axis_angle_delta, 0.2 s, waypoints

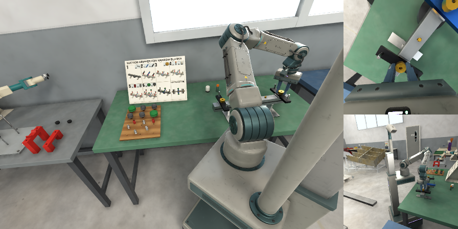R 59 -523 919, 0 0 -100, 100 -5 0, 27. Base. Camera -33 451 1451, 56 -54 -63, -74 -66 -9

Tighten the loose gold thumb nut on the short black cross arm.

position: 0.0 0.1 -0.1; rotation: 0.01 0.00 -1.00 1.4; gripper: 0.0
base: 0.0 0.0 0.0
